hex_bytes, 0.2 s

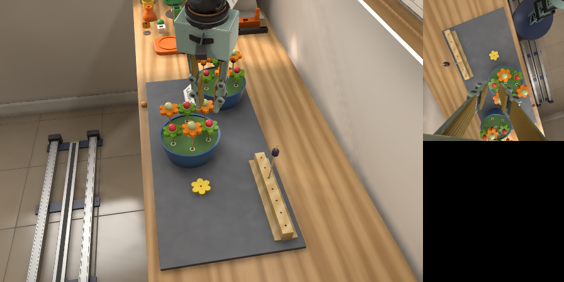R -3 603 743, 1 100 9, -95 -1 30, 34. Camera 1648, 1 71 70, 100 -1 0

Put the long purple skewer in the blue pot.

86D5E57E782D7A899ECE8
